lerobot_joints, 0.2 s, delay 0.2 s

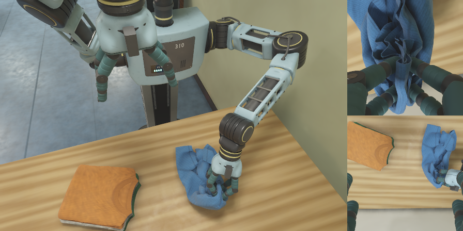R joints 155 16 -127 57 -32 115 124, 430 -155 1317, 0 0 -100, 0 100 0, 112, tips 19 -66 131, 19 66 131, -19 66 131, -19 -66 131. L joints 108 23 -114 90 -92 52 132, 583 24 950, 42 -22 -88, 47 88 0, 2, tips 18 8 132, 19 -10 132, -19 -10 132, -19 9 133. Torso joints 660. Base. Camera 706 -171 1567, -57 19 -80, 30 95 1
{"right_j1.pos": 155.5, "right_j2.pos": 15.7, "right_j3.pos": -127.1, "right_j4.pos": 57.4, "right_j5.pos": -32.1, "right_j6.pos": 115.2, "right_j7.pos": 123.6, "right_grip.pos": 100, "right_thumb_x.pos": 18.6, "right_thumb_y.pos": -65.9, "right_thumb_z.pos": 131.2, "right_index_x.pos": 18.6, "right_index_y.pos": 65.7, "right_index_z.pos": 131.2, "right_middle_x.pos": -18.6, "right_middle_y.pos": 65.7, "right_middle_z.pos": 131.2, "right_ring_x.pos": -18.6, "right_ring_y.pos": -65.7, "right_ring_z.pos": 131.2, "left_j1.pos": 108.3, "left_j2.pos": 22.8, "left_j3.pos": -113.8, "left_j4.pos": 90.0, "left_j5.pos": -92.0, "left_j6.pos": 51.7, "left_j7.pos": 132.3, "left_grip.pos": 2, "left_thumb_x.pos": 17.5, "left_thumb_y.pos": 7.9, "left_thumb_z.pos": 132.0, "left_index_x.pos": 18.6, "left_index_y.pos": -10.4, "left_index_z.pos": 131.9, "left_middle_x.pos": -18.6, "left_middle_y.pos": -9.8, "left_middle_z.pos": 131.6, "left_ring_x.pos": -18.6, "left_ring_y.pos": 9.4, "left_ring_z.pos": 132.7, "t1.pos": 660.4, "forward.pos": 0.0, "left.pos": 0.0, "turn_left.pos": 0.0}

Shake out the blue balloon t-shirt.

{"right_j1.pos": 155.5, "right_j2.pos": 15.7, "right_j3.pos": -127.1, "right_j4.pos": 57.4, "right_j5.pos": -32.1, "right_j6.pos": 115.2, "right_j7.pos": 123.6, "right_grip.pos": 100, "right_thumb_x.pos": 18.6, "right_thumb_y.pos": -65.8, "right_thumb_z.pos": 131.2, "right_index_x.pos": 18.6, "right_index_y.pos": 65.7, "right_index_z.pos": 131.2, "right_middle_x.pos": -18.6, "right_middle_y.pos": 65.7, "right_middle_z.pos": 131.2, "right_ring_x.pos": -18.6, "right_ring_y.pos": -65.7, "right_ring_z.pos": 131.2, "left_j1.pos": 99.6, "left_j2.pos": 13.8, "left_j3.pos": -112.4, "left_j4.pos": 70.0, "left_j5.pos": -86.9, "left_j6.pos": 52.1, "left_j7.pos": 120.4, "left_grip.pos": 0, "left_thumb_x.pos": 18.6, "left_thumb_y.pos": -22.4, "left_thumb_z.pos": 112.3, "left_index_x.pos": 18.6, "left_index_y.pos": 32.0, "left_index_z.pos": 99.8, "left_middle_x.pos": -18.6, "left_middle_y.pos": 30.2, "left_middle_z.pos": 100.0, "left_ring_x.pos": -18.6, "left_ring_y.pos": -32.4, "left_ring_z.pos": 99.9, "t1.pos": 660.4, "forward.pos": 0.0, "left.pos": 0.1, "turn_left.pos": 0.0}
